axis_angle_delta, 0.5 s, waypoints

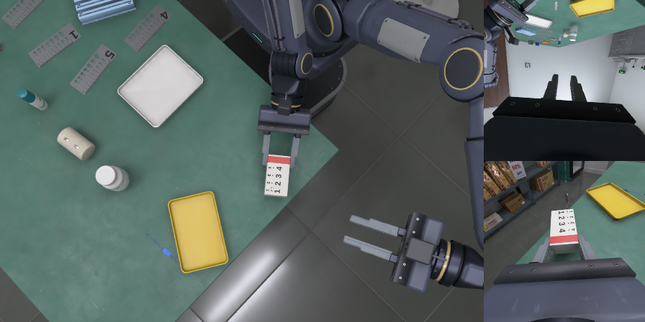R 357 353 47, 61 61 -51, 71 -71 0, 50. L 375 536 286, 50 -83 -26, 86 52 0, 24. Camera 509 420 951, -9 -13 -99, -78 63 -1

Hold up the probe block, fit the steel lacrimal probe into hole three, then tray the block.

right position: 3.9 -2.8 9.5; rotation: 0.01 -0.01 1.00 19.2; gripper: 4.0
left position: 4.9 -8.3 -2.6; rotation: 0.62 0.47 0.63 0.1
